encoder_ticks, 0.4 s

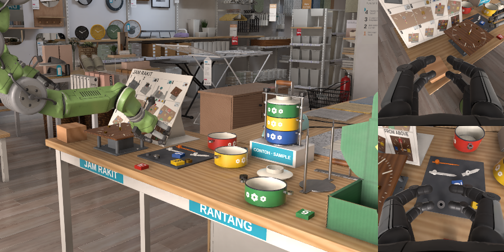R joints 15 -30 55 64 28 -51 83, 580 -287 75, 74 -2 -67, -2 -100 0, 28, tips 18 -22 130, 18 22 131, -18 22 130, -18 -22 130. L joints 24 -23 65 63 81 -103 55, 559 205 197, 53 -59 -62, -74 -67 0, 21, tips 18 18 147, 18 -18 147, -18 -18 147, -18 18 147. Torso joints 779. Base. Camera -661 -1199 462, 82 52 -22, 54 -84 0
2222,1706,2677,2781,2371,1468,2991,28,18,-22,130,18,22,131,-18,22,130,-18,-22,130,2322,1786,2787,2763,2971,872,2675,21,18,18,147,18,-18,147,-18,-18,147,-18,18,147,779,0,0,2048

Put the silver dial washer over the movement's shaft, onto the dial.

2226,1739,2631,2744,2375,1522,2951,28,18,-22,131,18,22,131,-18,22,131,-18,-22,131,2321,1787,2787,2763,2970,873,2675,21,19,18,146,18,-19,146,-18,-19,146,-18,18,146,779,0,0,2048
